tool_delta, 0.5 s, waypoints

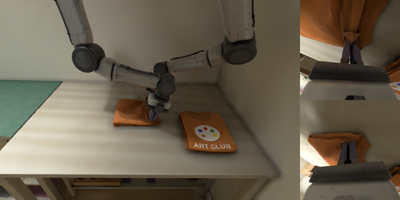R 20 478 705, -30 95 -2, 95 30 5, 4. L 27 479 558, -30 95 -2, 95 30 5, 7. Base. Camera 1308, 2 57 82, 100 -3 0

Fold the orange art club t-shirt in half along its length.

R499500507501500500502 L500501506501500500493
